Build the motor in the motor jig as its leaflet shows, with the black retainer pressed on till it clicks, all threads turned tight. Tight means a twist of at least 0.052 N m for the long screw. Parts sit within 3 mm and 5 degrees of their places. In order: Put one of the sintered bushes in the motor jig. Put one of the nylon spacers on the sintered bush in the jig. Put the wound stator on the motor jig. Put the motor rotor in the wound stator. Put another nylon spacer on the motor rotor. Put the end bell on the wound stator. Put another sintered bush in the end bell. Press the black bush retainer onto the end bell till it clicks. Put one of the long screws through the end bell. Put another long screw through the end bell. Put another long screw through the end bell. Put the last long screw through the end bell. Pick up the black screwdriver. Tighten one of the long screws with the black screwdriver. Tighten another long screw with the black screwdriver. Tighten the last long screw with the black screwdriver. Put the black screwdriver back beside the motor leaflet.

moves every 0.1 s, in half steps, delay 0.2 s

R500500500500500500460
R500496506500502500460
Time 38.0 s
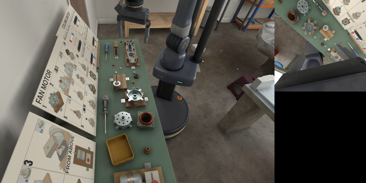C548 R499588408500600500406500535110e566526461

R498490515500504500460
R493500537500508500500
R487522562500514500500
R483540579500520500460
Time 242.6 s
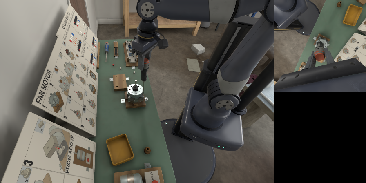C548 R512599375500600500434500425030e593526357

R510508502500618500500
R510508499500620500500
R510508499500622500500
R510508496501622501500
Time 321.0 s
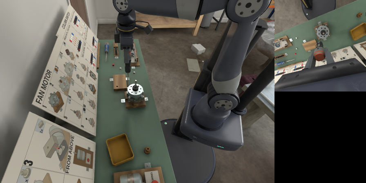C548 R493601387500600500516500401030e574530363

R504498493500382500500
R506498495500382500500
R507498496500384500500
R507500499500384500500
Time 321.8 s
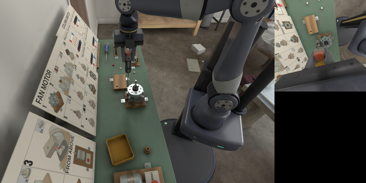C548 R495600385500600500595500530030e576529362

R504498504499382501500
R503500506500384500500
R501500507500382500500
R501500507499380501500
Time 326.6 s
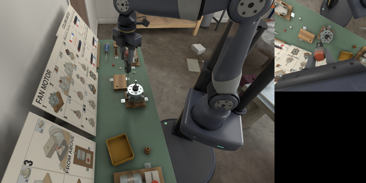C548 R494601385500600500583500445030e575529362

R508500500500382500500
R507500502500382500500
R506500503500382500500
R506500503499384501500
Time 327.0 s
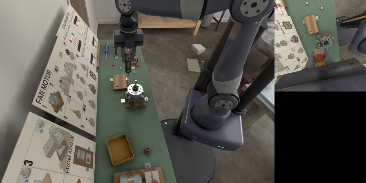C548 R496601385500600500591500541030e576529362

R504498504499382501500
R503498506499384501500
R503500506501384501500
R500500506501384501500
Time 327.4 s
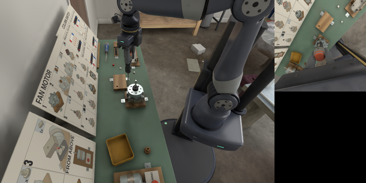C548 R497601386500600500526500597030e577529362

R497498506500384500500
R497498506499382501500
R496500504499382501500
R494500503500384500500
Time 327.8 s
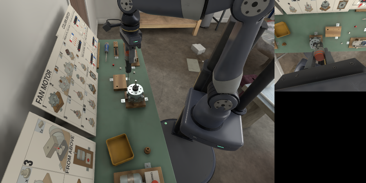C548 R496601388500600500441500581030e577529363

R493500501500384500500
R493500501500382503500
R493498498500382503500
R494498497499386501500
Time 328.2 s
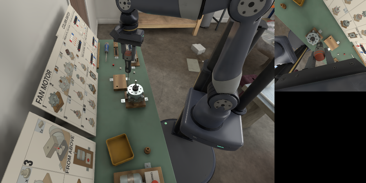C548 R495601389500600500401500516030e575529363

R494500497500394500500
R496502496499408501500
R497500497499444501500
hold
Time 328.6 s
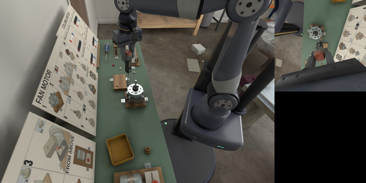C548 R494601388500600500424500435030e574529363

hold
hold
R501504499501516501500
R503510500501542501500
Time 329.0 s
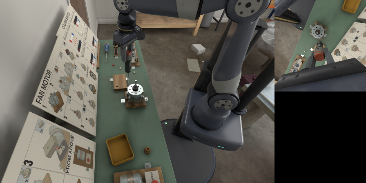C548 R493601388500600500442500418030e574530363

R501514501500560500500
R501520501500568500500
R503522500500570500500
R506524500499568501500
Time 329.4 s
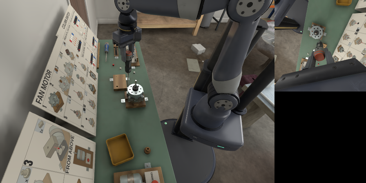C548 R494601388500600500423500437030e574529363

R504524499499568501500
R504524499499568499500
R503524497499568499500
R504526499499570499500
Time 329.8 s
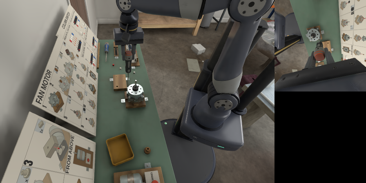C548 R495601389499600500401499490030e575529363

R503524497499568499500
R503526497499568499500
R504526496500568497500
R504526496500568497500
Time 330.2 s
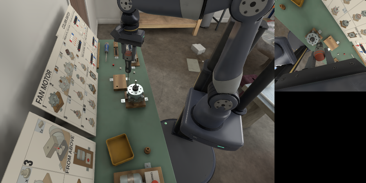C548 R496601389499600500408499540030e576529363

R504524496500568497500
R504526496500568497500
R503526494499568499500
R502526496497568497500
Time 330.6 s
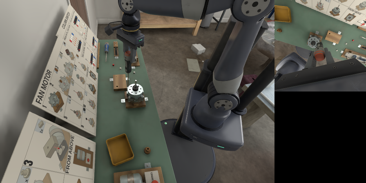C548 R496601388498600500435499576030e577529362

R500526494499568496500
R500526494499568496500
R502526493497568497500
R503526494497570497500
